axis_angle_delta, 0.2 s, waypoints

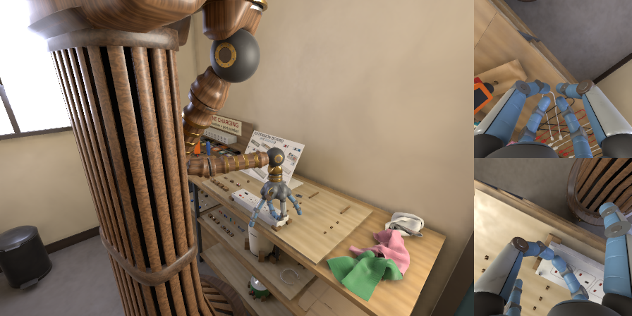R 348 -256 58, -9 -15 -98, 51 84 -18, 2, tips 0 -10 163, 121 0 175, 0 11 164, -121 0 174. L 495 653 130, 0 0 -100, -98 18 0, 24, tips 0 22 179, 21 0 179, 0 -21 179, -22 0 179. Camera -393 -626 677, 72 58 -37, 63 -78 0

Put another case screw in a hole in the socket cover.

right position: -0.2 -0.3 -0.1; rotation: 0.86 -0.52 0.01 9.0; gripper: 0.0; thumb: 0.0 0.3 -0.3; index: 0.0 0.0 0.0; middle: 0.0 -0.5 -0.4; ring: 0.0 0.0 0.0
left position: 0.0 0.0 0.0; rotation: -0.03 0.77 0.63 0.2; gripper: 2.4; thumb: 0.0 0.0 0.0; index: 0.0 0.0 0.0; middle: 0.0 0.0 0.0; ring: 0.0 0.0 0.0
